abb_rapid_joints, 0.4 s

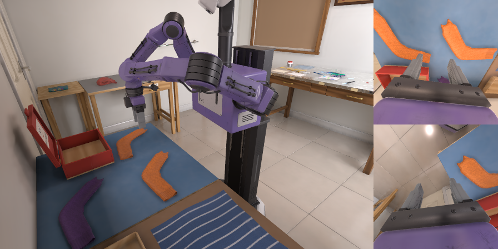R joints 156 -17 -40 126 53 -60 -28, 363 -404 133, 0 0 -100, 26 96 1, 67. L joints 120 9 73 89 91 97 -139, 449 -45 174, -1 -1 -100, 3 100 -1, 63. Torso joints 608. Base. Camera 627 748 547, -40 -80 -45, -88 47 -4
T_ROB_R: MoveAbsJ [156.2,-17.5,-39.7,126.2,53.5,-60.1,-27.8], vmax, fine, tool0;
T_ROB_R: g_MoveTo 67.0;
T_ROB_L: MoveAbsJ [120.1,9.4,73.3,88.6,91.4,96.8,-138.8], vmax, fine, tool0;
T_ROB_L: g_MoveTo 63.0;
Set_torso [607.5];
Set_base [0.0,0.0,0.0];

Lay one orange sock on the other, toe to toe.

T_ROB_R: MoveAbsJ [159.3,-18.4,-24.1,131.4,53.0,-49.5,9.8], vmax, fine, tool0;
T_ROB_R: g_MoveTo 44.0;
T_ROB_L: MoveAbsJ [110.6,2.5,69.2,75.0,89.2,91.2,-146.4], vmax, fine, tool0;
T_ROB_L: g_MoveTo 37.0;
